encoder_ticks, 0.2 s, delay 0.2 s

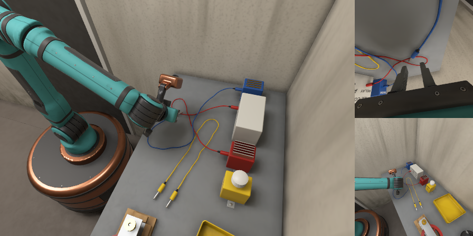R joints 26 -1 117 43 71 -109, 618 -111 64, 28 59 -76, -91 42 -1, 30. Camera 672 -634 702, -4 61 -79, 100 0 -5
2340,2038,3378,2541,2850,812,30

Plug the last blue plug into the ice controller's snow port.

2341,2041,3377,2530,2861,806,30
